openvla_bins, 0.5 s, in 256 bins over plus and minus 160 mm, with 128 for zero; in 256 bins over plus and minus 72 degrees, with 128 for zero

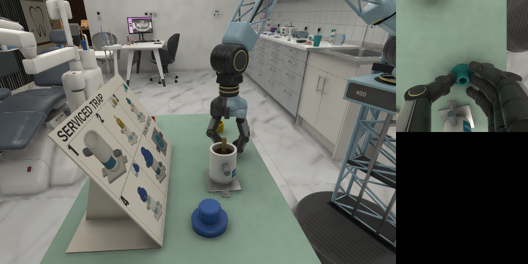R 102 43 791, 5 90 43, 98 5 -20, 25, tips 0 -23 177, 30 21 178, 0 25 179, -30 20 178. Camera 1245, -1 -89 -45

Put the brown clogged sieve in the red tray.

127 93 109 128 129 128 52 128 125 127 128 131 128 128 130 127 128 131 128
